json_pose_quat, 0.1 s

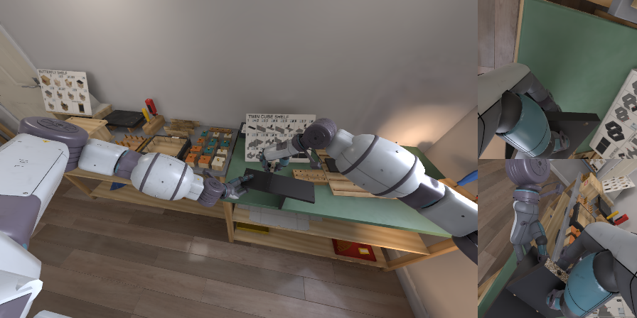R 609 -49 239, 20 1 -98, 7 100 2, 9, tips 21 41 153, 32 71 155, 5 71 155. L 619 42 125, 73 -68 -1, 1 0 100, 8, tips 21 -40 154, 29 -68 154, 7 -69 153. Base. Camera 131 14 754, 70 12 -71, 17 -99 0
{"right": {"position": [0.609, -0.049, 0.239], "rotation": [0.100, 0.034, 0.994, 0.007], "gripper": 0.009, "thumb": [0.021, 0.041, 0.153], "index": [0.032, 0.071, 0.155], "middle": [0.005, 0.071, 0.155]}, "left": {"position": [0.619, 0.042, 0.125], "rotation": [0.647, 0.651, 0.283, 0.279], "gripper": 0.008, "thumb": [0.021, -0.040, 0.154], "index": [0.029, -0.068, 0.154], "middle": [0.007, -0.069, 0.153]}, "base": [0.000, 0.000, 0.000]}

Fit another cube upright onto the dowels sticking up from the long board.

{"right": {"position": [0.608, -0.048, 0.238], "rotation": [0.097, 0.031, 0.995, 0.007], "thumb": [0.022, 0.041, 0.153], "index": [0.036, 0.071, 0.154], "middle": [0.004, 0.070, 0.154]}, "left": {"position": [0.618, 0.042, 0.124], "gripper": 0.000, "thumb": [0.023, -0.062, 0.147], "index": [0.029, -0.051, 0.147], "middle": [0.007, -0.061, 0.149]}}
